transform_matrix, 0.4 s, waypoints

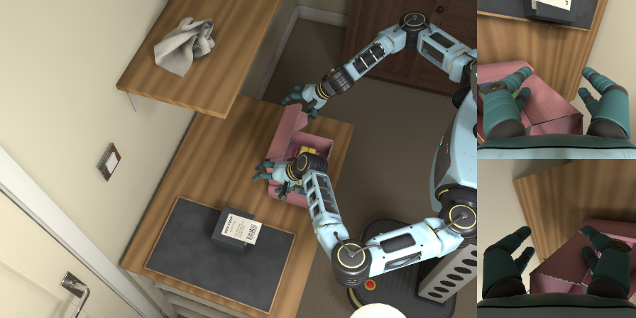R 583 -156 187, 60 3 -80, -80 11 -59, 74, tips 19 -45 131, 19 45 131, -19 51 131, -19 -45 131. L 585 144 188, 60 -4 -80, 80 9 59, 73, tips 18 45 131, 19 -45 131, -19 -51 131, -19 45 131. Base. Camera 348 803 1517, 23 -45 -86, -94 -34 -7
right matrix: -0.068 -0.799 0.597 0.583 -0.993 0.109 0.033 -0.156 -0.092 -0.591 -0.801 0.187; gripper: 0.074; thumb: 0.019 -0.045 0.131; index: 0.019 0.045 0.131; middle: -0.019 0.051 0.131; ring: -0.019 -0.045 0.131
left matrix: -0.052 0.800 0.598 0.585 0.995 0.095 -0.040 0.144 -0.089 0.593 -0.800 0.188; gripper: 0.073; thumb: 0.018 0.045 0.131; index: 0.019 -0.045 0.131; middle: -0.019 -0.051 0.131; ring: -0.019 0.045 0.131
base: 0.000 0.000 0.000

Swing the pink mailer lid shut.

right matrix: 0.138 -0.908 0.395 0.593 -0.968 -0.039 0.248 -0.143 -0.210 -0.417 -0.884 0.183; gripper: 0.065; thumb: 0.019 -0.039 0.131; index: 0.019 0.039 0.131; middle: -0.019 0.044 0.131; ring: -0.019 -0.039 0.131
left matrix: 0.149 0.910 0.387 0.595 0.966 -0.051 -0.253 0.131 -0.211 0.412 -0.886 0.184; gripper: 0.067; thumb: 0.018 0.040 0.131; index: 0.019 -0.041 0.131; middle: -0.019 -0.043 0.131; ring: -0.019 0.040 0.131
